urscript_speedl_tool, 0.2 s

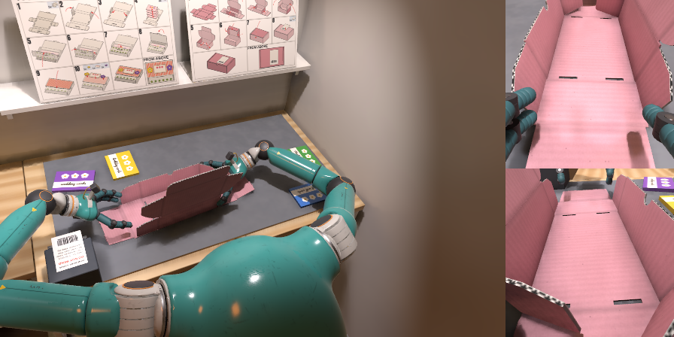R -32 977 908, -79 41 -46, -50 0 87, 126, tips 0 -87 138, 12 91 136, -12 85 140. L -286 957 757, 72 55 42, 51 0 -86, 100, tips 0 59 145, 12 -58 147, -12 -58 147. Base. Camera 1024, 9 69 72, 99 -13 0

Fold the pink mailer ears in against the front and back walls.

speedl(in_tool([0.000, 0.000, 0.000, 0.00, 0.00, 0.00]), a=5) # right
rq_move(0) # right
set_thumb([0.000, 0.012, 0.004]) # right
set_index([0.000, -0.022, 0.012]) # right
set_middle([0.000, -0.010, 0.011]) # right
speedl(in_tool([0.000, 0.000, 0.000, 0.00, 0.00, 0.00]), a=5) # left
rq_move(53) # left
set_thumb([0.000, 0.000, 0.000]) # left
set_index([0.000, 0.000, 0.000]) # left
set_middle([0.000, 0.000, 0.000]) # left
set_base([0.000, 0.000, 0.00])
